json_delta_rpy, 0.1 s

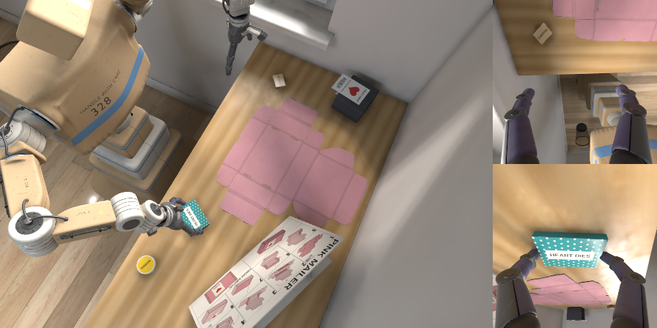R 484 -219 17, 21 35 -91, -87 50 0, 95, tips 0 -63 146, 0 48 146. L 416 274 229, -1 0 -100, 0 -100 0, 126, tips 0 75 146, 0 -74 147. Base. Camera 755 -367 1152, -15 32 -93, 89 45 1

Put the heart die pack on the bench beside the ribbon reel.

{"right": {"grip": 0.62, "thumb": {"thumb_x": 0.0, "thumb_y": 2.0, "thumb_z": -0.8}, "index": {"index_x": 0.0, "index_y": -2.8, "index_z": -0.4}}}
